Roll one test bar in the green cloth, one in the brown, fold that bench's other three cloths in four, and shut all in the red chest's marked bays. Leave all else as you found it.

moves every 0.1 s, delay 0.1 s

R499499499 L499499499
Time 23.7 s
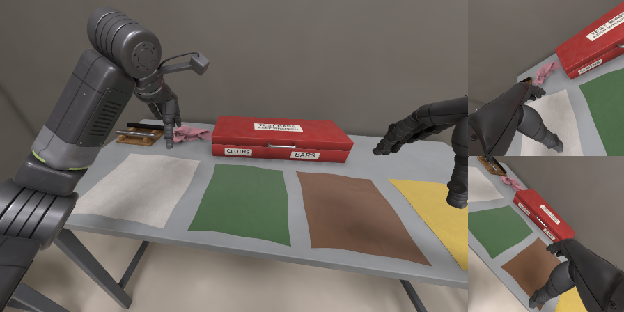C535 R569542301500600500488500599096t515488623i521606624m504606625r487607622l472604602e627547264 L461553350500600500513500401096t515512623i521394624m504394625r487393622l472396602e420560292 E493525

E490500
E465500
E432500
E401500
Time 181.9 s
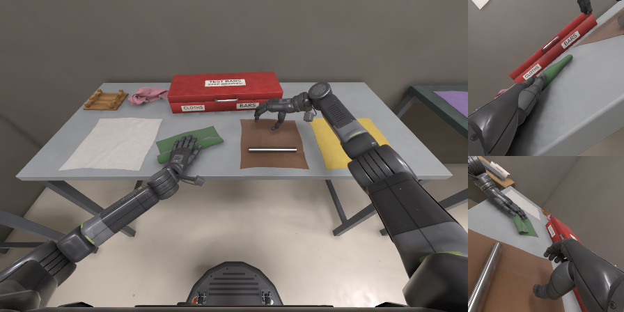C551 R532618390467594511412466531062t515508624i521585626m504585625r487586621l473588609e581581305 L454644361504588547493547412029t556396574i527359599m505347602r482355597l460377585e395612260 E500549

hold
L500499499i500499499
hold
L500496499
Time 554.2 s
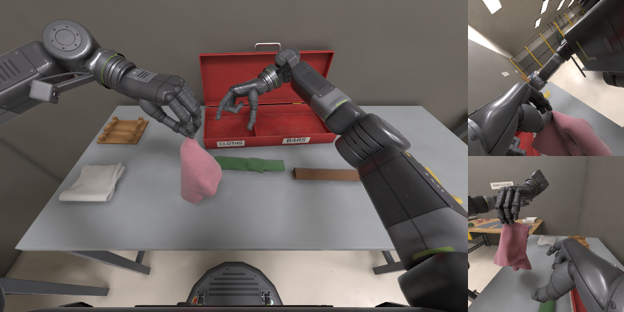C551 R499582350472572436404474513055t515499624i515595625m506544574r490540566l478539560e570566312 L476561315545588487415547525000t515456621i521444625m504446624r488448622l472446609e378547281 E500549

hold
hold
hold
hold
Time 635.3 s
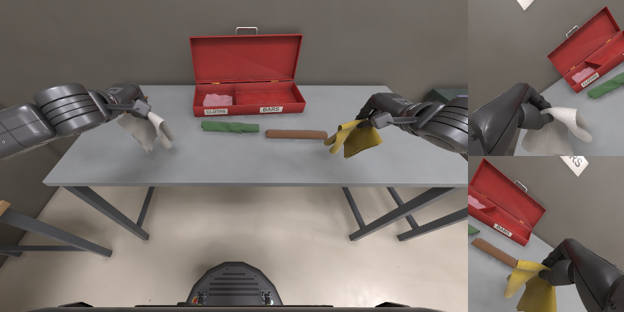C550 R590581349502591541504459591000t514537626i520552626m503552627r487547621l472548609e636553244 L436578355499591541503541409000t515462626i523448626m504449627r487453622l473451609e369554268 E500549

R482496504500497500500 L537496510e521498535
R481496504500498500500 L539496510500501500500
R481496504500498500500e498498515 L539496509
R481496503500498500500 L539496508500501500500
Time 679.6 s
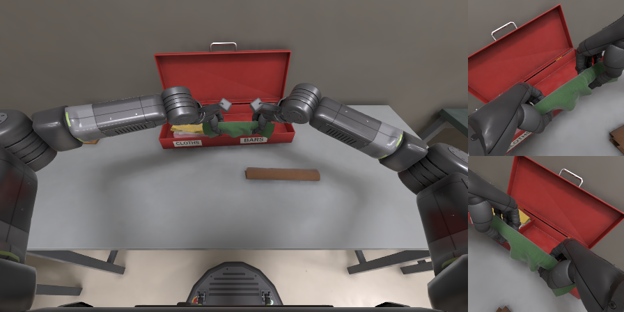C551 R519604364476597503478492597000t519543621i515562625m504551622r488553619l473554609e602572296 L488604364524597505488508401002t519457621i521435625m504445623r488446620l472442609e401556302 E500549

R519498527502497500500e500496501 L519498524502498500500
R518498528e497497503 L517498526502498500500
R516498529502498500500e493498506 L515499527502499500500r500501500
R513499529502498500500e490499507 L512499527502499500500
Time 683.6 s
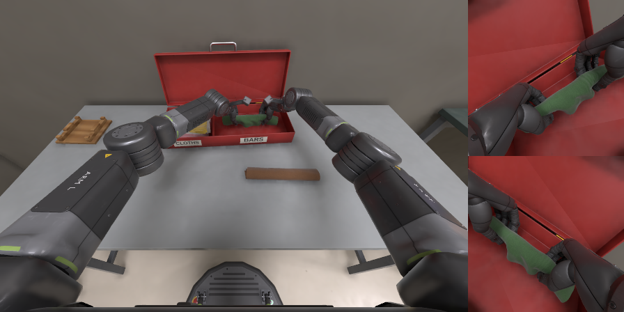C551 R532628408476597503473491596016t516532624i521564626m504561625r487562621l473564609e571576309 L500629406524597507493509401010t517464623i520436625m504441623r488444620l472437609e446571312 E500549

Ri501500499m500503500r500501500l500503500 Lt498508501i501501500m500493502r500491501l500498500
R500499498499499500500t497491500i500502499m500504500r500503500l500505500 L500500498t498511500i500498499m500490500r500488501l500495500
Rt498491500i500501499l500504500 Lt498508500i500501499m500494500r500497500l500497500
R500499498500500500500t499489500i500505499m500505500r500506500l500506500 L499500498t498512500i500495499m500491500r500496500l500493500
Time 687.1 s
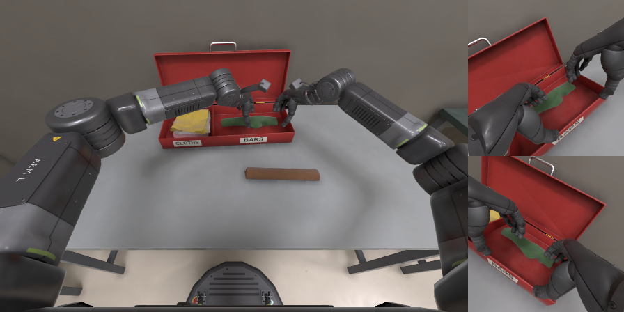C551 R543603381472596501478493597066t515507625i521587626m504588625r487588622l473588610e607570292 L514603380528596503484508402066t515494625i521413625m504413625r487412622l472411609e428557312 E500549

R514506451499502500500t500498500i500502500m500502500r500502500l499505498 L515505453498502500500t500502500i500498500m500498500r500498500l500497499
R515507449498501500500t500498500 L515507452499502500500
R515509450498501500500t500498500i500502500m500502500r500502500l499505498 L514510452499502500500t500502500i500498500m500498500r500498500l499496499e501505500
R513510454498501500500t500498500 L512511455498502500500t500502500
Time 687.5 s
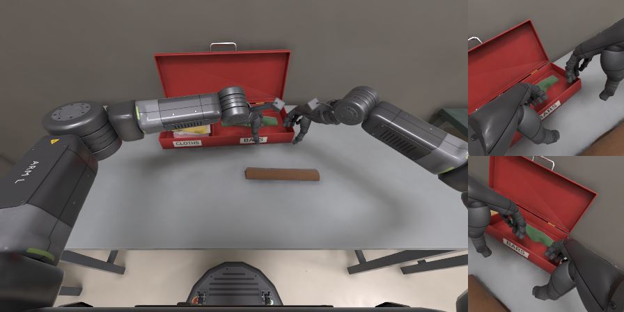C550 R550605360472596501481494598070t515505625i521589626m504590625r487590622l473588609e621569278 L521605360528596501481506402070t515495625i521411625m504411625r487410622l473409609e426559312 E500549

R510511459498501500500t500498500i500502500m500502500r500502500l499505498 L510511461498502501500t500502500i500498500m500498500r500498500l500498499
R507512467 L507512468
R505514475499501500500 L505514476499501500500
R503519484 L503519484
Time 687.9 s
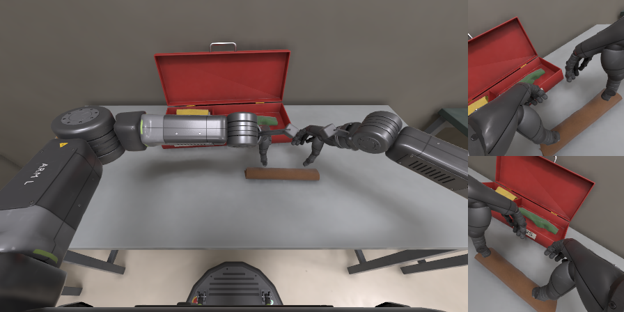C550 R555611343472596499483495598074t515502625i521591626m504592625r487592622l473589609e629567263 L526611343527596498479504402074t515497625i521409625m504409625r487408622l472407608e428562313 E500549

R501524489498500499500 L501524489499500500500e504512499
R500530492 L500530492498500500500e504514498
R500532494 L500531494
R500527495499500500500 L500527494
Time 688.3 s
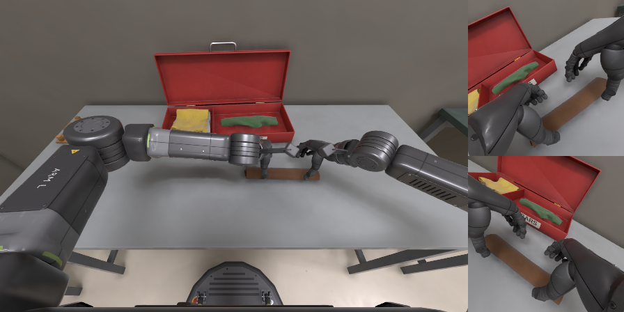C550 R556621337472596498483497599075t515502625i521592626m504592625r487592622l473590609e630569260 L527621338527596497479503402074t515498625i521408625m504409625r487408622l472406607e429568312 E500549

R499519496 L499519495
R499509497 L499509497
L499502499
hold
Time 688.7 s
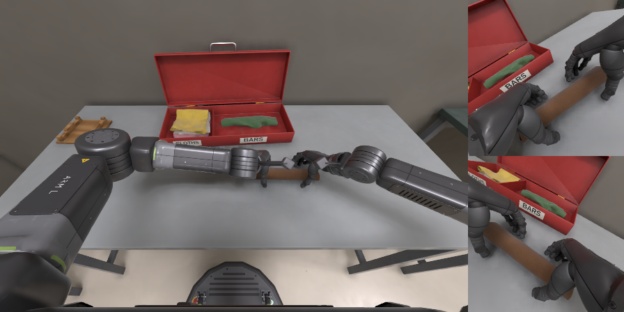C550 R556630336472596497483498599075t515502625i521592626m504592625r487592622l473590609e630572259 L527630337528596496479502402074t515498625i521408625m504409625r487408622l472406607e429574311 E500549

hold
Rt500502500i500499500m500497500r500497500l500499500 Lt500498500i500503500m500503500r500503500l500504502
R499500500500500500500t500507500i500494500m500492500r500492500l500497500 Lt500493500i500508500m500505500r500508500l500507502
R499501499t500503500i500501500m500498500r500494500l499499500 L499501499500500500500t500491500i500505500r500510500l500509501
R499501499501500500500t501508500i500496500m500498500r500494500l499501499 L499501499t500495500i500506500m500507500r500507500l500508500
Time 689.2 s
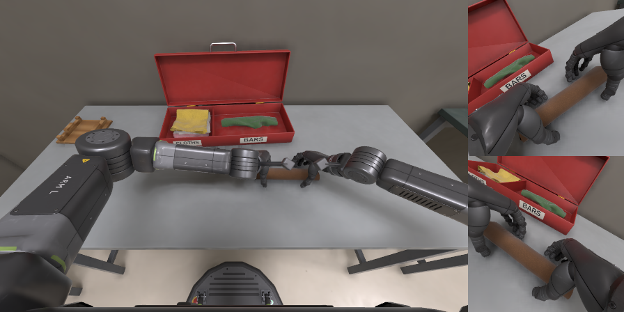C550 R556630336473596498483497599070t515505625i521589626m504588625r488591621l473586610e630572259 L527630337528596497479503402069t515495625i521412625m504411625r488409621l472410609e430574311 E500549

R499501498t501521498i499489499m500495499r500494500l499501499 L499502499500500500500t500493500i500505500m500511500r500505500
R499501498t501525497i499486499m500493499l499501499 L499502498501500500500i500507500m500512500r500507500l500505500
R499501499500500500500t502534491i499479497m500486498r500492500l499498498 L499502498t500490500i500510500m500511500r500512500l500506500
Rt503531489i500478496m500484498r500487500l499493498 Lt500491500i500505500m500505500r499511500l500506500
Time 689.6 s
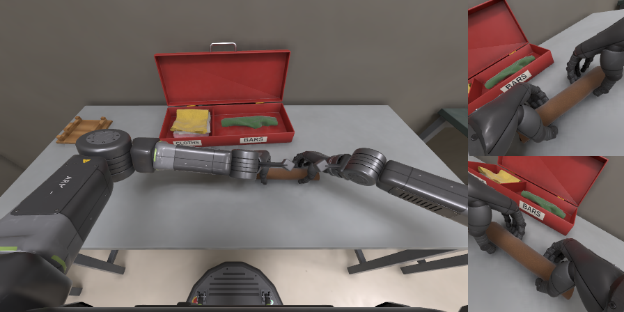C550 R556630336472596499483496598042t516524623i520579625m504582625r488586621l473582611e630572259 L527630337527596499479505402051t515486625i521419625m504421625r488417621l472419609e430574311 E500549

Rt503524490i500481496m500485498r500485501l500490498 Lt500497500i500505500m500504500r499505500l500505500
Rt502520492m500490499r499487501l500492499 Lt500497500i500504500r500504500
Rt502522491i500479495m500489498r499491500l500494500 Lt500492500i500509500m500507500r500509500l500505500
Rt502526489i500477494m500488497r500492500l500495500 Lt500489500i500506500m500505500r500511500l500505500
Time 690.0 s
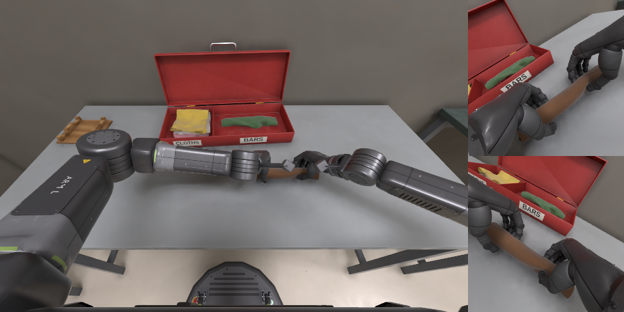C550 R556630337473596500483495598024t517534622i521574625m504572624r488573622l473572609e630572258 L527630337527596499479505402038t515480625i521427626m504428625r488425621l472426609e430574311 E500549

Rt503528488i500477494m501488497r500493500l500496500 Lt500495500i500506500m500505500r500504500l500505500
Rt503529487i499476494m501487497l500497500 Lt500494500i500507500m500505500r500504500l500505500
Rt503530486i499476493r500495500l500497500 Lt500493499m500505500r500504500l500505500
Rt503532485i499476493m500487496 Lt500495499i500504499m500505500l500505500
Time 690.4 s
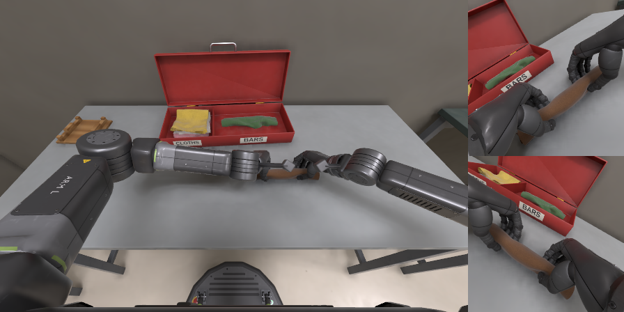C550 R556630337473596500483495598023t516532623i521572625m504570625r488567622l473567609e630572258 L527630337527596499479505402026t515474625i521431626m504434625r488433621l472432609e430574311 E500549

Ri500476493m500487496r500494498l500497500 Lt500497499m500505500r500504500l500505500
Rt503534484i500476492r500494498 Lm500506500r500504500l500505500
Rt502535484i499476492m501487496 Lr500504500l500505500
Rt502536483i499476492r500497499l500499500 Lm500506499r500504500l500505500
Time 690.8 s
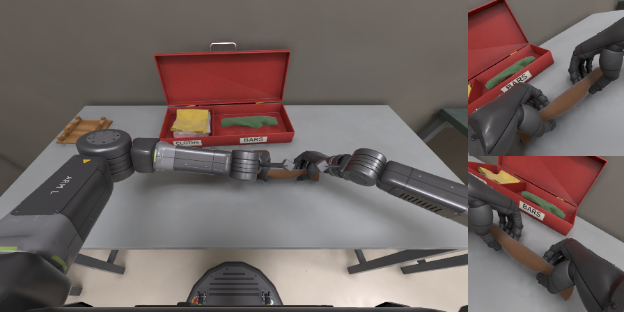C550 R556630336473596500483495598023t518530624i521569626m504566625r488563621l472563609e630572259 L527630337527596499479505402025t515475625i521432626m504437626r488438621l472439609e430574311 E500549

Rt502537483l500499500 Lm500507499r500504500l500505500
Rl500499500 Lt500488497i500506498m500504498l501499500
Rm500488496 Lt502472491i499514496m500507497
Ri498476492l500499500 Lt504459483i499521493m500510495
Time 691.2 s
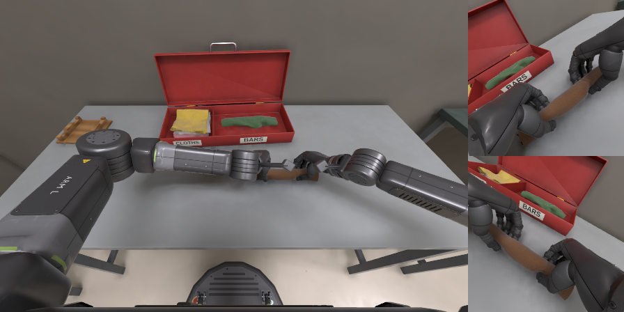C550 R556630336473596500483495598022t519531624i522569626m505565625r488563620l472562609e630572258 L527630337527596499479505402025t515476625i521434626m504439626r488442621l472444609e430574311 E500549

Ri498475492 Lt504457481i499523492m501512495l500499500
Rt501536483 Lr500504499
hold
Rm500487496l500499500
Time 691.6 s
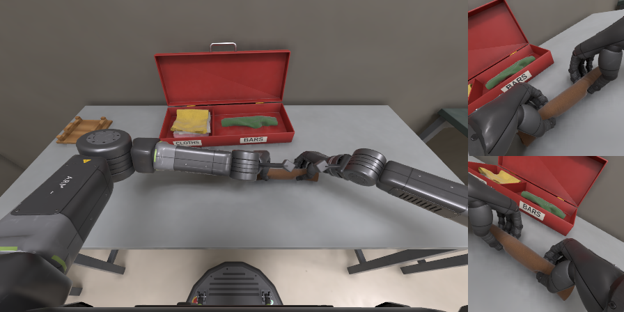C550 R556630336473596500483495598021t519531624i520568626m504565625r487563620l472561609e630572259 L527630337527596499479505402021t518471624i520433626m504438626r488441621l473441609e430574311 E500549

Rt501536483 Lt502461481i500524491
Ll500501500
Ri501475491 L499503499499500499500m500513495
Rt501533485i501476492m501488496 Lt502463482
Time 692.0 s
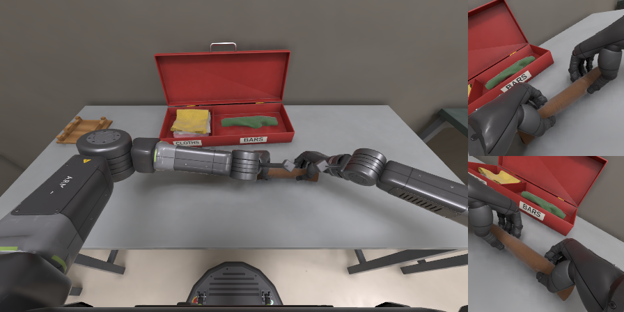C550 R556630336472596500483495598019t519532624i519568626m503565625r487562621l472560609e630572259 L527630337527596499479505402018t519468624i519433626m505438626r488442621l473441609e430574311 E500549

Rt500533485
R499502498t500536482i499475491m501487495r500498500 Lt502465483
hold
Rr500498500
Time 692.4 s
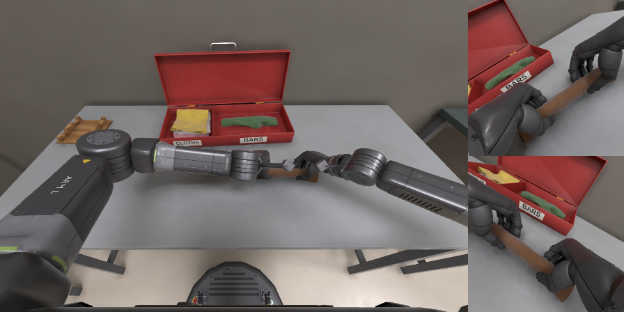C550 R556630336472596500483495598020t520532624i521568626m504564625r487562620l472560609e630572258 L527630337528596499478505403015t519466623i519433626m504440625r488443621l472441609e430574311 E500549

Ri499475491m501488496 Lr500503499
Rr500497500
R499501499 L499501498
R499499499 L498499498
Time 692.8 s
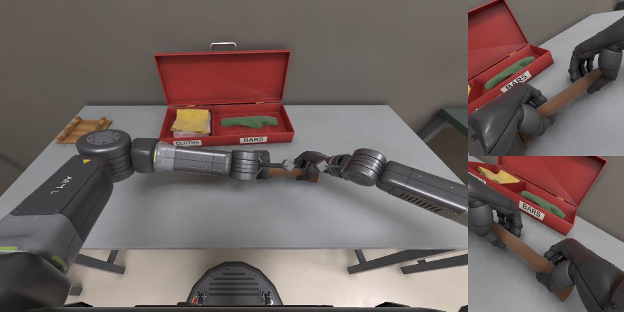C550 R556630336473596500483495598019t520532624i521568626m504564625r487561621l472560609e630572258 L528630337528596499478505402014t519465623i519433625m504440625r488444620l472441609e430574311 E500549

R499496498 L498496498
R499491499500500501500r501496499 L498491499
R498487499t500533485i499476492l500499500 L498487500
R498484499t500536483i499474491m500487495 L498484500e499488503
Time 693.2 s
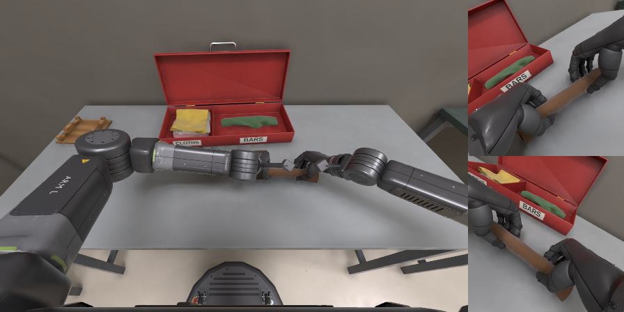C551 R556629336472596499483496599020t520532624i521569626m504564626r487561621l472560609e630571258 L527629336528596498479504402013t519465623i519433625m504441625r487445620l472442609e429574310 E500549

R497482500e501491502 L497483500i501524492
R496481501 L496482501
R495480502t500537482 L495480502
R494480504500499500500r500496499 L494480502
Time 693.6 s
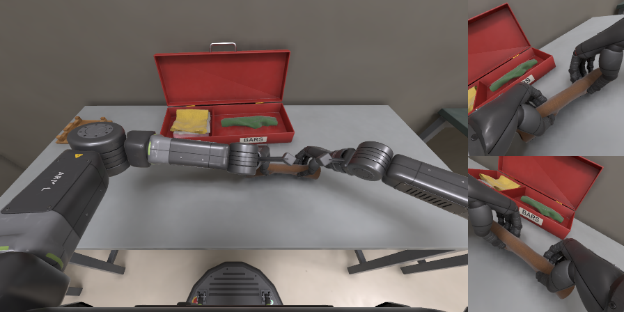C550 R555623336472596499484496599019t520532624i522568626m504564626r488561621l472559609e630569259 L526623337528596498479504402012t519465623i519433626m504441625r487445620l472442609e428569311 E500549

R494481504 L495481503m500510495
R496484503 L496485502500499500500
R497489501 L497490501t501467484i501525491r501502500
Rr500495498
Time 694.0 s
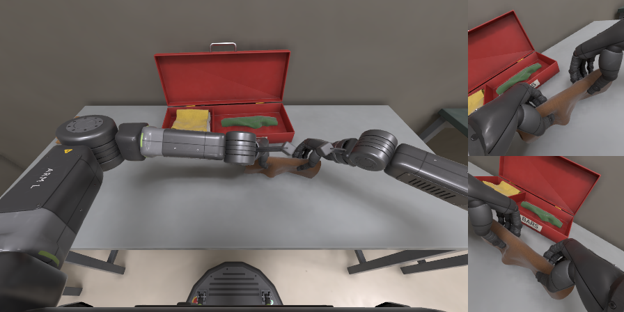C550 R554617338472596499483496598020t520532624i522568626m504564626r487560621l472559609e630568261 L525616338528596498479504402012t519464622i519433626m504441625r487445620l472442609e426566312 E500549

Rm501487495 Lm501510495l500501500
R498498499 Lm501511495r500503499
hold
L499498498500501500500
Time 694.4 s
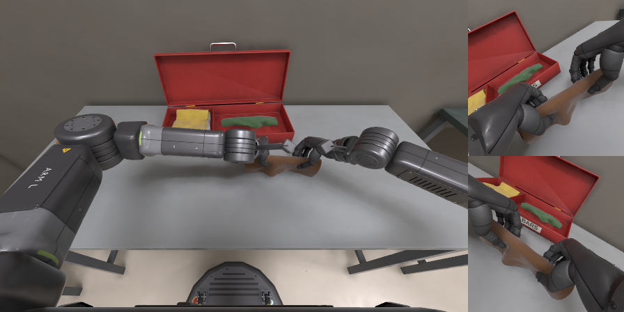C551 R553616338472596499483496598020t520532624i523568626m504564626r487560621l472559609e630568261 L524615338528596499480504402012t519464623i520433626m504442625r488446621l472442609e426565311 E500549

Lr500503499l500501500
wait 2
R497491502 L497491501
R494483505 L495483504r501503499
R491474509501499500500 L492475508500499500500e495483501
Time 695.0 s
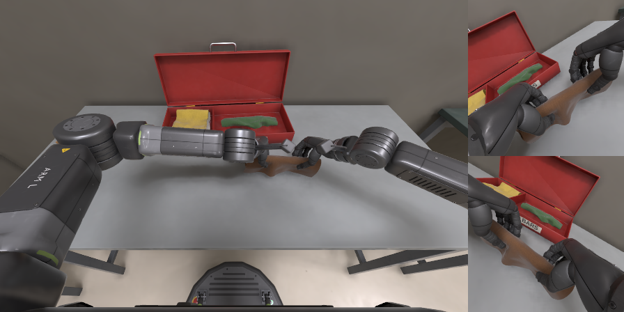C550 R553614339472596499483496598019t520532624i523568626m504563626r487560621l472559609e629567263 L524613339528596498479504402011t520464623i520433626m504442625r488446621l472443609e425563312 E500549

R490469512 L490471511e494480501
R488470515500499500500 L489471513r500503499e493482500
R487475516500498499500 L488475515e493486499
R487480519 L488480518501499500500e494489499
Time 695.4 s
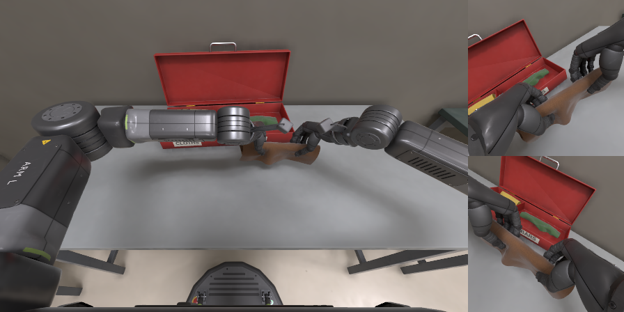C551 R549604343472596499482496598019t520532624i523568626m504563626r487560621l472559609e627567268 L520604343528596498481504402011t520464623i520433626m504442625r488446621l472443610e422557312 E500549

R487486522500499500500 L487486521e495493499
R486489526 L486490524500499500500e493495498
R484489530501498500500 L485490529500499500500e494495498
R484491532 L484491531501499500500e497496499
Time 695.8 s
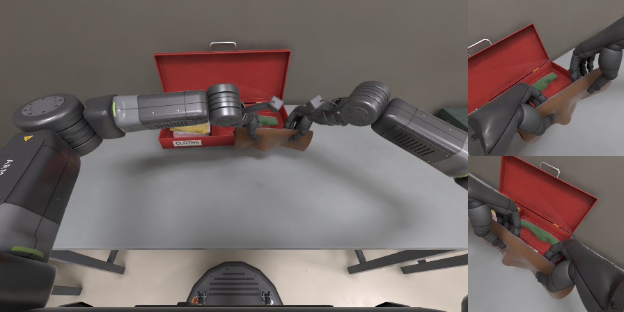C551 R544598354472596498480496598019t520532624i523568626m504563626r487560621l472559609e620567279 L515598353528596499482504402011t520464623i520433626m504442625r488447621l472443610e419554311 E500549

R484492534501499500500 L485492532501499500500e499497500
R485492535502499500500r501496499 L486493533501498500500e503498501
R486494534502498500500 L487494532e504499501
R488494532 L489494531501499500500e507499502
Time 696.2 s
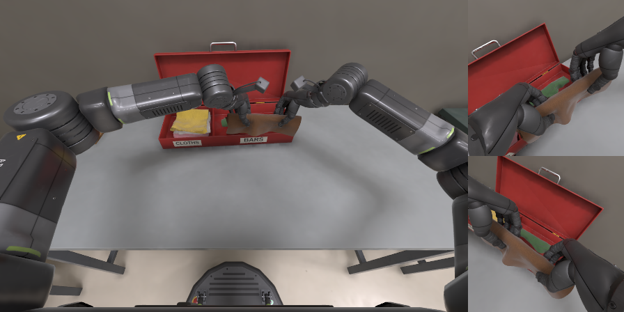C551 R538595369472596498478495597019t520532624i523568626m504563626r487560621l472559609e611567290 L509595368528596500485505401011t520464623i520433626m504442625r488447621l472443610e418553310 E500549

R490496530501499500500r501495498 L491496528e509500503
R493497528 L494498526501499500500e511501503
R494499527502499500500 L495500525502499500500
R495501526 L496501525
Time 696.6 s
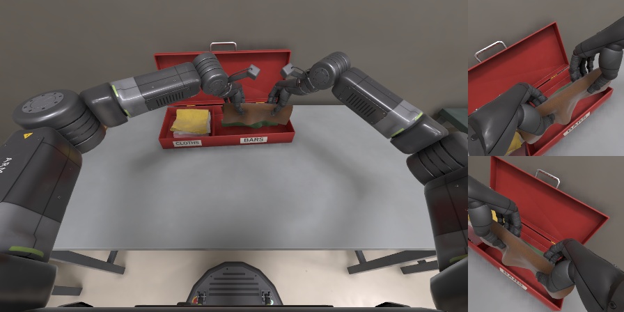C551 R534594382472596498476495597019t520532624i523568626m504563626r488560621l472559609e601566298 L505594381528596501486505401011t520464623i520433626m504442625r488447621l472443609e422553311 E500549

R496504525502499500500 L496504524
R496505524 L497506523501499500500
R496507522 L497507520
R497507518 L498507516
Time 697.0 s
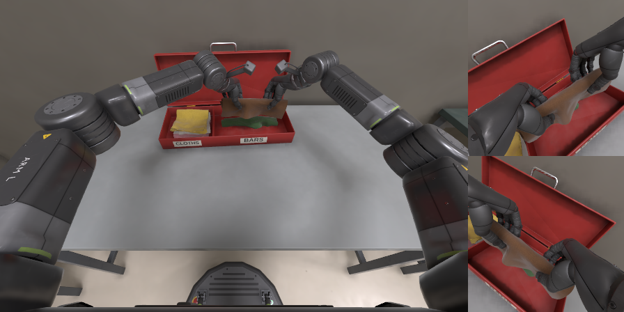C551 R532597394472596499475494597019t520532624i523568626m504563626r488560621l472559609e591566304 L503597392528596503487507401011t520464623i520433626m504442625r488447621l472443609e428555312 E500549

R497508513 L498508513
R498511509 L499512509501500500500
R499516506 L500516506
R499520505 L500520504
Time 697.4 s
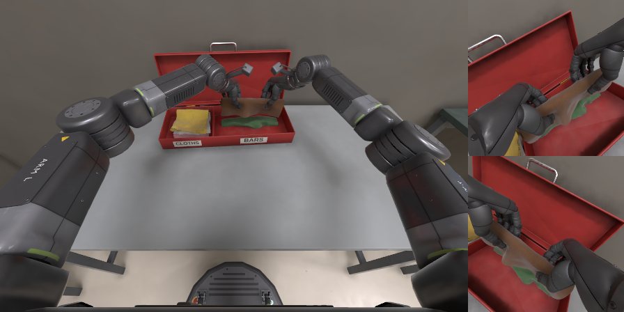C551 R532602401472596499475493597020t520532624i523568626m504563626r488560621l472559609e584567307 L502602399528596503488507401011t520464623i521433626m504442625r488447621l472443609e433558313 E500549

R499521504 L499521503
R498517502 L499518501
R499511500501500500500 L500512500e507504500
R499505499 L500504499
